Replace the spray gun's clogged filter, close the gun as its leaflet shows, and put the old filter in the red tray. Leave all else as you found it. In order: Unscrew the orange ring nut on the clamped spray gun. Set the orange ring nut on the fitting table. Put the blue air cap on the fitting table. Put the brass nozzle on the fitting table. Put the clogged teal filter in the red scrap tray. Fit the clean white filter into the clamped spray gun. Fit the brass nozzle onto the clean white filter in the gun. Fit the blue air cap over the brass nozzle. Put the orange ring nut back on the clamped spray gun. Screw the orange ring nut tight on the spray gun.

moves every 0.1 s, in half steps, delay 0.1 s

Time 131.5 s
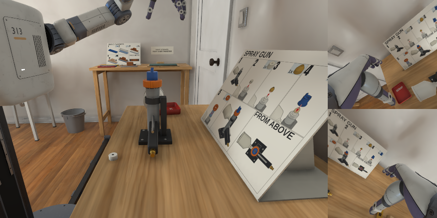C518 R505480321500600500600500503096t515488623i521606624m504606625r487607622l472604602e434480271 L502473432500600500400500497096t515512623i521394624m504394625r487393622l472396602e447458502

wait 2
Ri501500500r500489501l500498501
Ri502500500m501500500r500458494l502476507
Rm502500500r502436467l506446496
Rm502500500r503447447l507438468
Ri501500500r502475452l504460454
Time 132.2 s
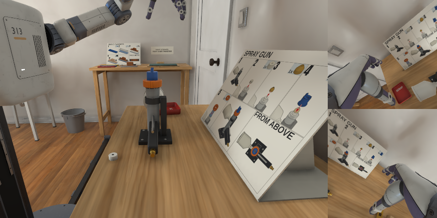C518 R505480321500600500600500503096t515488623i523605624m505606625r488565615l474579609e434480271 L502473432500600500400500497096t515512623i521394624m504394625r487393622l472396602e447458502

Rl502487464
hold
Rt500501500i500499500m500499500r500500498l501501493
R499504508t500512501i500485501m500488500 L499500510
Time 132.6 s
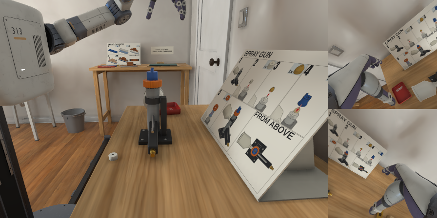C518 R505480321500600500600500503096t515488623i524605624m506606625r490540567l478539564e434480271 L502473432500600500400500497096t515512623i521394624m504394625r487393622l472396602e447458502

R496510522r500500499 L500500528
R492520547t500515501i500487500m500488500 L500500550
R488530569t500506500i500496500m500495500 L498500566
R485536584t500505500i500498500m500495500 L497502577
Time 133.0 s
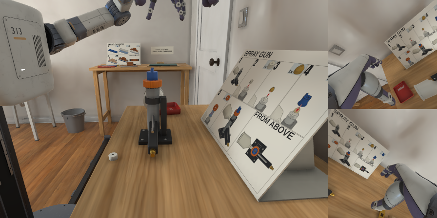C518 R504483326500600500600500503078t515500624i524591625m506595625r490540566l479540559e435480272 L502473437500600500400500497096t515512623i521394624m504394625r487393622l472396602e444459506

R484540590t500503500i500498500m500499500 L499502578
R482542592t500508500i500496500m500497500r500500499l500500499 L499500576
R484542592t500501500i500499500m501500500r500501500l500499500e541498535 L498498574e461514539
R484540592i500501500m500498500 L498500574e461514537
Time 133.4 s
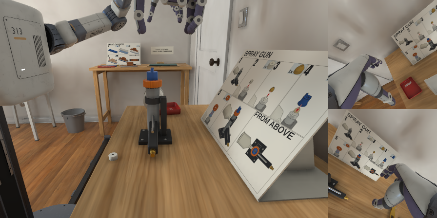C518 R500491344500600500600500503068t515506624i523587625m506591625r490540566l479540559e443482277 L501473454500600500400500497096t515512623i521394624m504394625r487393622l472396602e437464515

R482536594m500498500 L499500576e463518535
R482534596 L499500576e463518533
R482532598 L501500576
R482526596r500499500 L500500568
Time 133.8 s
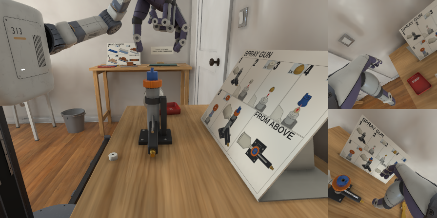C518 R496499364500600500600500503068t515506624i523588625m506589625r490541566l478539559e453481288 L500473470500600500400500497096t515512623i521394624m504394625r487393622l472396602e429468523

R484520590e542482567 L499500554
R486516573e527466554 L499500532
R491510553 L499500512
R494506529
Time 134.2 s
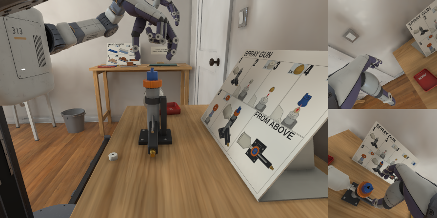C518 R492504383500600500600500503068t515506624i523588625m506588625r490540566l478539559e462477302 L500473482500600500400500497096t515512623i521394624m504394625r487393622l472396602e424470527

R497502510
hold
hold
R500500500500502500500
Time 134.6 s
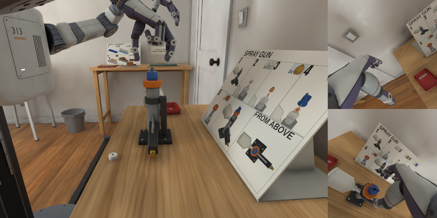C518 R492505387500600500600500503068t515506624i523588625m506588625r490540566l478539559e463476305 L500473482500600500400500497096t515512623i521394624m504394625r487393622l472396602e424470527

R500504500500516500500e501484508
R502510500500532500500e500460518
R500518500500556500500e499434536
R500524498500578500500e497414558
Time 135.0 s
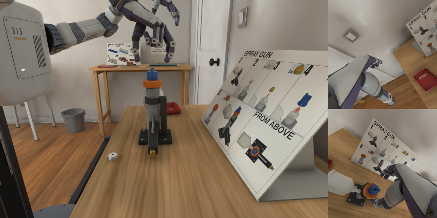C518 R492506387500600500599500486068t515506624i523588625m506588625r490540566l478539559e463472307 L500473482500600500400500497096t515512623i521394624m504394625r487393622l472396602e424470527

R500528500500592500500e493404577
R502530498500598500500e486404590
R502534498500600500500e484418596
R502534498500600500500e488446593
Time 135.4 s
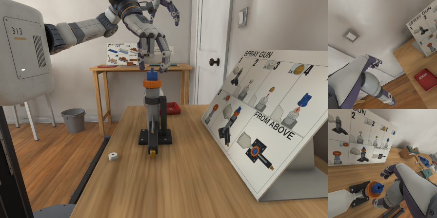C518 R492513387500600500568500427068t515506624i523588625m506588625r490540566l478539559e461453322 L500473482500600500400500497096t515512623i521394624m504394625r487393622l472396602e424470527

R502534500500594500500e499478580
R500534500500584500500e500490568
R500530500500564500500e502498548
R500522500500544500500
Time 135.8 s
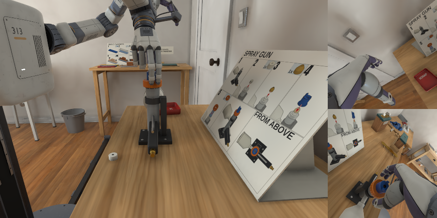C518 R492520387500600500509500400068t515506624i523588625m506588625r490540566l478539559e460446339 L500473482500600500400500497096t515512623i521394624m504394625r487393622l472396602e424470527

R500512500500524500500
R500506498
hold
hold
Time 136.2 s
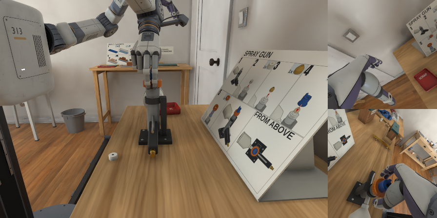C518 R492522387500600500494500400068t515506624i523588625m506588625r490540566l478539559e461447343 L500473482500600500400500497096t515512623i521394624m504394625r487393622l472396602e424470527

R498498502t500506500i500494500m500494500
R496498502t500512500i500488500m500488500
R496500502t500512500i500488500m500488500
Rt500511500i500488500m500488500
Rt500504500i500499500m500499499
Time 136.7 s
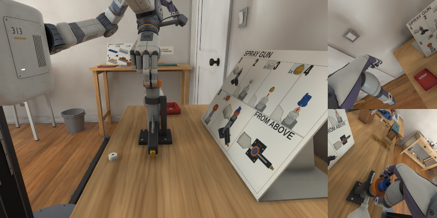C518 R491522387500600500494500400050t515514624i524578625m506579626r490540566l478539559e461447343 L500473482500600500400500497096t515512623i521394624m504394625r487393622l472396602e424470527

Rt501517497i499494499m500493497r500501498l501501498
Rt502531493i499488498m500488496r500500497
Rt502533491i499485497m500486495l501501497
Rt502535490i498481496m500482495r500500497
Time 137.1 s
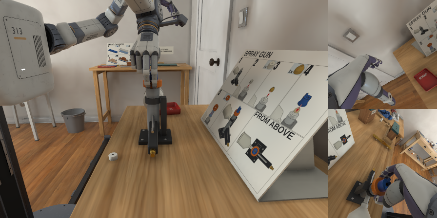C518 R491522387500600500494500400047t515516624i524578625m506578625r490540564l479539558e461447343 L500473482500600500400500497096t515512623i521394624m504394625r487393622l472396602e424470527

R500500500500492500500m499481495r500500497l501500498
R500498498500454500500r500500497l500500498
R500498498500414500500r500500497l500500498
R502498500500392500500e481478447
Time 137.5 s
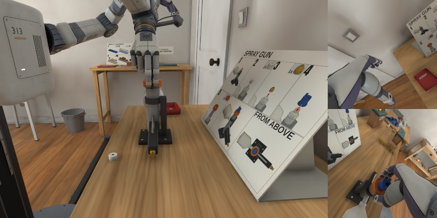C518 R491522387500600500516500401046t520516624i522577625m504576625r490540561l479540555e460446341 L500473482500600500400500497096t515512623i521394624m504394625r487393622l472396602e424470527

R502498500500388500500t494535490i500481496m502485495r500501497l500501498
R502498502500390500500e479490420
R502498500500388500500
R500498500500388500500m500482495r500501498l500501498e477512398
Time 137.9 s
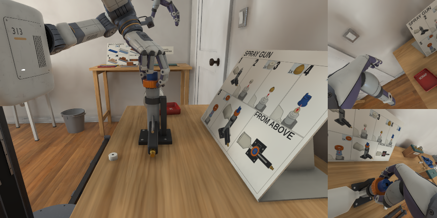C518 R491522387500600500583501444046t514516624i524577625m506578625r490541558l478541553e457443327 L500473482500600500400500497096t515512623i521394624m504394625r487393622l472396602e424471527

R500498498500390500500
R500498498500390500500e471536392
R500498498502392500500t503534490i498483496r500501499
R500498498502402500500
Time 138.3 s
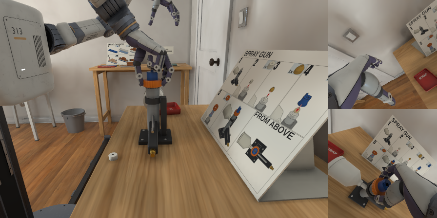C518 R491522387499600499597501523046t514517624i525577625m507578625r490542556l478541551e452448305 L500473482500600500400500497096t515512623i521394624m504394625r487393622l472396602e424470527

R500498498502414500500e481538443
R500498500500420500500
R500498500500422500500e503556468
R502498500502424502500e518584474
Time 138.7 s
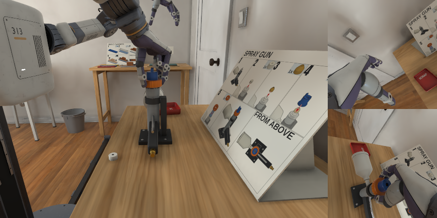C518 R491522387501600499564500577046t514517624i525577625m507578626r490542556l478541551e448457292 L500473482500600500400500497096t515512623i521394624m504394625r487393622l472396602e424470527

R502498500502422502500
R502498500500416500500
R500498500500412500500
R500498500500402500500t503534490r499501500
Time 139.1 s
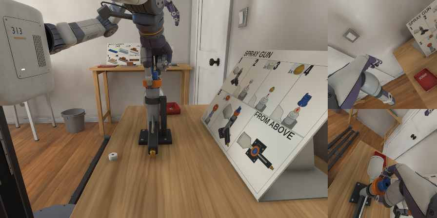C518 R491522387500600500510500600046t514516624i525577625m507578625r490542556l478541551e453472290 L500473482500600500400500497096t515512623i521394624m504394625r487393622l472396602e424470527

R500498500500394500500e550532564
R500498500500388500500
R500496500498388500500
R500496500498388500500e544506597
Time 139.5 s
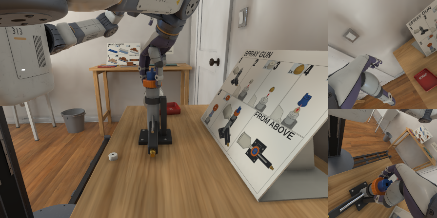C518 R491522387501600501437500578046t515516624i525577625m507578626r490543556l478541551e462481302 L500473482500600500400500497096t515512623i521394624m504394625r487393622l472396602e424471527

R500496500498390500500
R500496502498390500500e529484598
R498496502498394500500t504534490i497482496e516450589
R498496500498428500500e505450558
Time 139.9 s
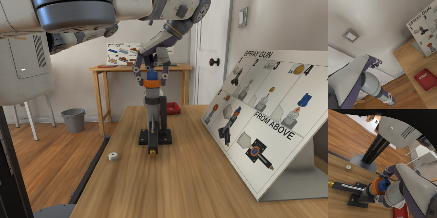C518 R491522387500600501400500508046t515516624i525577625m507578626r490543556l478541551e470481322 L500473482500600500400500497096t515512623i521394624m504394625r487393622l472396602e424470527

R500496500498470500500
hold
hold
Rt500528493i498485498m500486496
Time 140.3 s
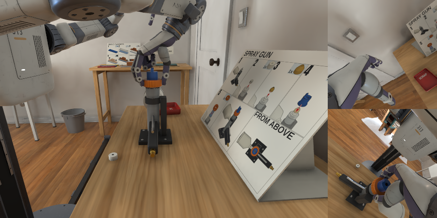C518 R491522387500600501401500486046t517516625i524577625m506577626r490543556l478541551e470475329 L500473482500600500400500497096t515512623i521394624m504394625r487393622l472396602e424471527

Rt500511499i499494500m500494499
Rt500499500i500501500m500501500
Rt500497500i500503500m500503500
Rt500496500i500505500m500505500
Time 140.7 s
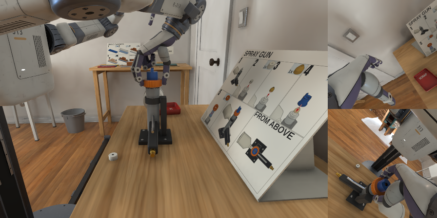C518 R491521387500600500401500486048t517515625i524578626m506578626r490543556l478541551e470475329 L500473482500600500400500497096t515512623i521394624m504394625r487393622l472396602e424470527

Rt499493499i500507499m500506499r500500503l501498502
Rt499496500i500504500m500504500r500499504l501498505
Rt498499500i500501500m500501500r501496505l500499504
R498500500500506500500i500498500m500499500r500498505l500499503
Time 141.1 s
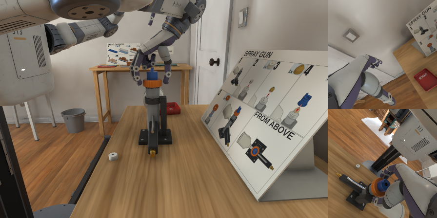C518 R491521387500600500401500486061t516509624i524585625m506584625r490542559l479539554e470475329 L500473482500600500400500497096t515512623i521394624m504394625r487393622l472396602e424471527

R498502500500542500500r500500504l500500502
R500502498500582500500r500501504e484498435
R502500496500604500500r500500502l501500502
R500498498500612500500r500500502e468492406
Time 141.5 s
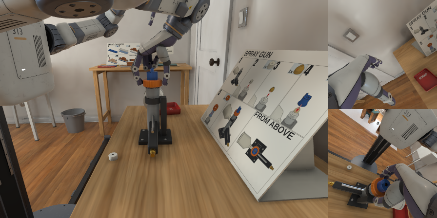C518 R491521387500600500403500525058t515510625i524583625m506583625r490541564l478539557e469475323 L500473482500600500400500497096t515512623i521394624m504394625r487393622l472396602e424471527

R500500500502614500500r500499501l500500502
R500498500502612500500l500500502e452480406
R500500500500610500500
R500500500500610498500e444460429
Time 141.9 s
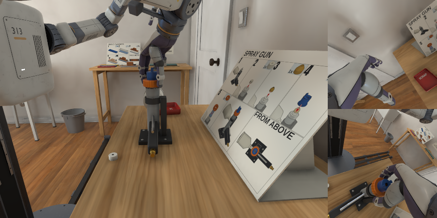C518 R491521387500600499453501588058t515510625i524583625m506583625r490540566l478539559e461473303 L500473482500600500400500497096t515512623i521394624m504394625r487393622l472396602e424470527

R498500500502604498500e443444447
R498498500504596498500
R500498500502586500500
R500498502502576500500e462406519
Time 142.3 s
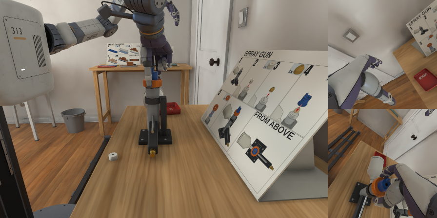C518 R491522387500600500524500597058t515510625i524583625m506583625r490540566l478539559e451462292 L500473482500600500400500497096t515512623i521394624m504394625r487393622l472396602e424470527

R500498502500570500500
R498498500500568500500e463394559
R498500500500566500500e473420559
R500500500500566500500e491460541
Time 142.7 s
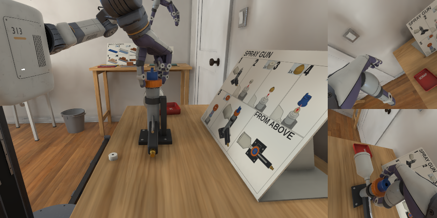C518 R491521387500600500569500572058t515510625i524583625m506583625r490540566l478539559e443441299 L500473482500600500400500497096t515512623i521394624m504394625r487393622l472396602e424470527

R502502500500566500500e512496523
R502502500500580500500e530512525
R502500500500598500500
R500498502500608500500
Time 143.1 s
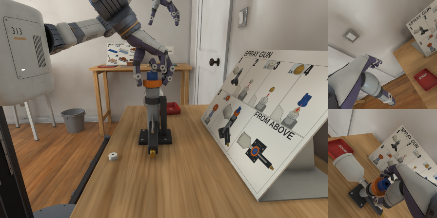C518 R491522387500600500597500525058t515510625i524583625m506583625r490540566l478539559e444438306 L500473482500600500400500497096t515512623i521394624m504394625r487393622l472396602e424470527

R500500504500610500500
R500500504500612500500e529494604
R500502500500612500500e551536576
R500502500500614502500e561562559
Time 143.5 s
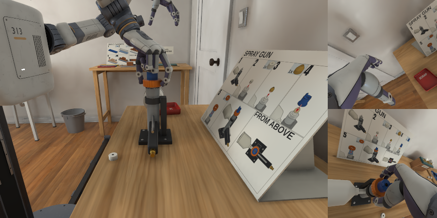C518 R491521387501600500585500448058t515510625i524583625m506583625r490540566l478539559e449434326 L500473482500600500400500497096t515512623i521394624m504394625r487393622l472396602e424470527

R500504498500612502500
R498502500498610502500e520522569
R496500502498610502500
R498500504500578502500
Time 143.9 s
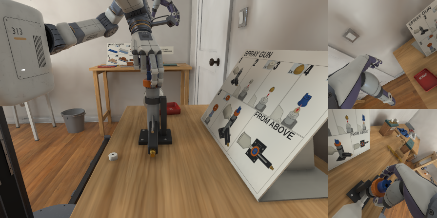C518 R491522387501600500520500402058t515510625i524583625m506583625r490540566l478539559e458443339 L500473482500600500400500497096t515512623i521394624m504394625r487393622l472396602e424471527

R500502500500534500500
R500502498500506500500
hold
hold
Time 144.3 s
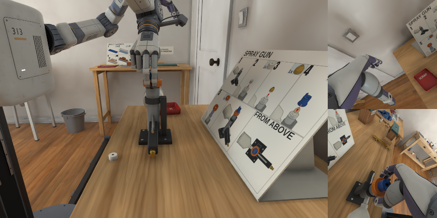C518 R491522387500600500494500400058t515510625i524583625m506583625r490540566l478539559e460446344 L500473482500600500400500497096t515512623i521394624m504394625r487393622l472396602e424471527

hold
Rt500508500i500491500m500492500
Rt500512500i500489500m500488500
Rt500507500i500493500m500492500
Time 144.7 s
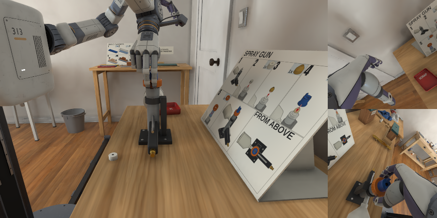C518 R491522387500600500495500400051t515513625i524579625m506580625r490540566l478539559e460446344 L500473482500600500400500497096t515512623i521394624m504394625r487393622l472396602e424471527

Rt501509499m500498499r500501499l501500499
Rt502523495i498491498m500493497r500500497l501500497
Rt503534491i498485497m499487495
R500500500500488500500r500500497e496490498
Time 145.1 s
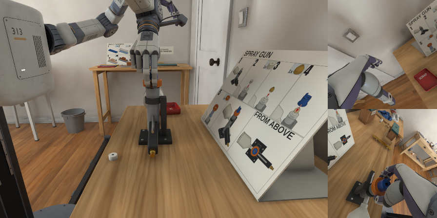C518 R491522387500600500495500400047t515516625i524578625m506578625r490540564l479539558e460446344 L500473482500600500400500497096t515512623i521394624m504394625r487393622l472396602e424471527

R500498498502446500500t503534490i498480496m500482495r500500497l501500498
R500498498502408500500t502534490l501501498
R500498498500392500500r500500497l500500498e481478443
R502498500500390500500r500500497l500500498
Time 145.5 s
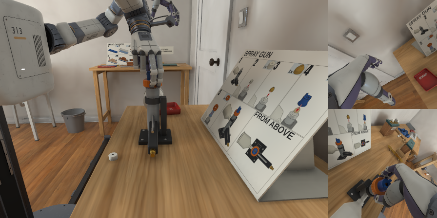C518 R491522387500600500530500405046t516517625i524578625m506577625r490540561l479539555e458443339 L500473482500600500400500497096t515512623i521394624m504394625r487393622l472396602e424470527

R502498500500392500500e479492418
R500498500500390500500r500501497l500501498
R500498500500390500500e477516396
R500498500500390500500
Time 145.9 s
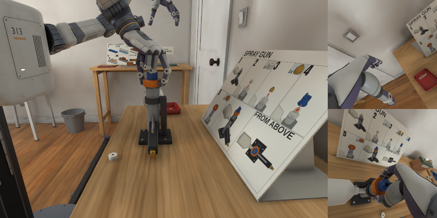C518 R491522387500600500594500467046t515516625i524577625m506577625r491540558l479540553e454441322 L500473482500600500400500497096t515512623i521394624m504394625r487393622l472396602e424471527

R500498500502390500500r499501499l500501499e475542392
R500498500502394500500
R500498500500404500500
R500498500500416500500r500502499l500501499e486538449
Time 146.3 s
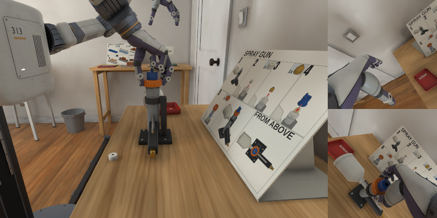C518 R491522387500600500593500536046t515517625i524577625m506577625r490541557l478541552e449449300 L500473482500600500400500497096t515512623i521394624m504394625r487393622l472396602e424470527

R500498502500422500500
R500498502502422500500e505560467
R500498502502422500500e520588472
R500498502500420500500e533608487
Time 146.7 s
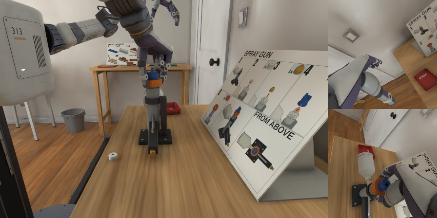C518 R491522387500600500552500586046t515516625i524577625m506577625r490543556l478542551e448459291 L500473482500600500400500497096t515512623i521394624m504394625r487393622l472396602e424471527

R500498500498410500500e541616507
R500498500500402500500
R500498500500396500500
R498496500500392500500
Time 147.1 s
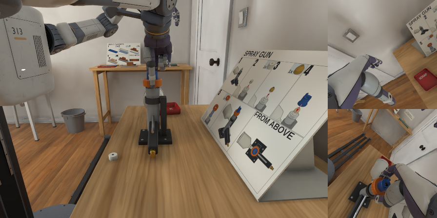C518 R491522387500600500487500599046t515516625i524577625m506577625r490543556l478542551e456481292 L500473482500600500400500497096t515512623i521394624m504394625r487393622l472396602e424471527

R498496500500388500500e549514584
R498496500500388500500e546498592
R498496500500388498500e538488593
R498496500500390498500e532486594
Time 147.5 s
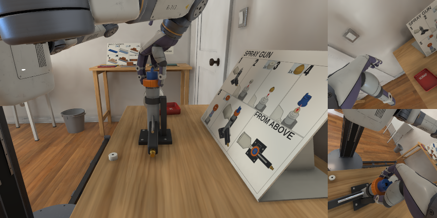C518 R491521387500600500419500559046t515516625i524577625m506577625r490543556l478542551e466485309 L500473482500600500400500497096t515512623i521394624m504394625r487393622l472396602e424470527

R498496500498388500500e522456594
R500496500498404500500e511440577
R500496500498444498500e502454544
hold
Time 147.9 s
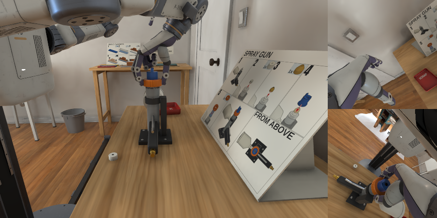C518 R491521387499600500401499490046t516516625i524577625m506577625r490543556l478542551e471478327 L500473482500600500400500497096t515512623i521394624m504394625r487393622l472396602e424470527

R500496498
R500496498500500500500
Rt501523495i498487498m500489497
Rt500506500i500497500m500497500
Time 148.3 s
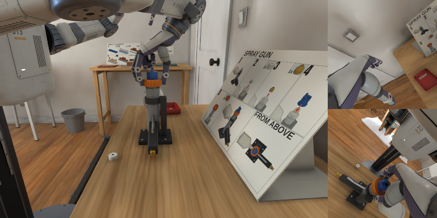C518 R491521387500600500401500486046t515516625i524577625m506577625r490543556l478542551e470475329 L500473482500600500400500497096t515512623i521394624m504394625r487393622l472396602e424470527

Rt500498500i500502500m500501500
Rt500497500i500504500m500503500
Rt500493499i500506499m500506499r500500501l500500501
Ri499506499m500507499r500498504l500498504
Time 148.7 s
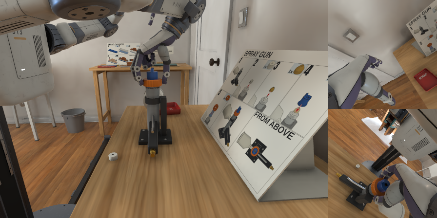C518 R491521387500600500401500486052t515513625i524580626m506580626r490543556l478542551e470475329 L500473482500600500400500497096t515512623i521394624m504394625r487393622l472396602e424470527

Rt500497500i499502500m500504500r500499503l500499503
Rm500500501r500498506l500499504
R500502500500514500500t500502500m500498500r500499505
R500502500500554500500r500500504l501498504
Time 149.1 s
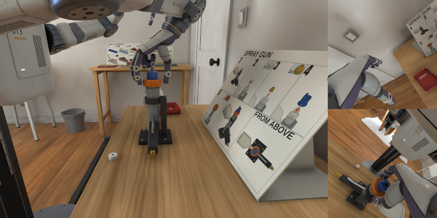C518 R491521387500600500401500487060t515509624i524583625m506584626r490541561l478541555e470475329 L500473482500600500400500497096t515512623i521394624m504394625r487393622l472396602e424470527

R500500500500592500500r500500502l501498503e484500431
R500500498500608500500r500500502l501499503
R500498498502610500500e466492405
R498500498502612500500r500500502
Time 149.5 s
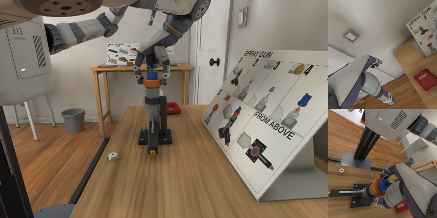C518 R491521387500600499414501550058t515511624i524583625m506583625r490541565l479539559e468476317 L500473482500600500400500497096t515512623i521394624m504394625r487393622l472396602e424470527

R500500500500612500500e450476410
R500500500502612500500
R500498500502608498500e444458433
R498498500502600500500
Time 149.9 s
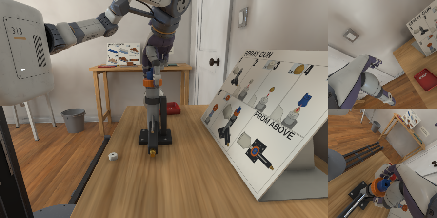C518 R491521387500600499477501597058t515511624i524583625m506583625r490541566l479539559e458471298 L500473482500600500400500497096t515512623i521394624m504394625r487393622l472396602e424470527

R498498500502594500500e452428476
R500500502502584500500e456410502
R500498502502574498500
R500500500500570500500
